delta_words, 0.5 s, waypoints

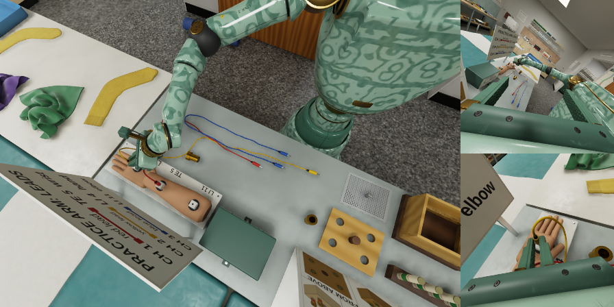R -340 633 236, -74 66 -10, -12 2 99, 10. L 457 320 53, -91 7 40, 33 -44 84, 110. Base. Camera 737, -3 93 38, 100 3 0

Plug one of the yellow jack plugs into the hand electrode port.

R down 14 close 10 L right 0 B500500500
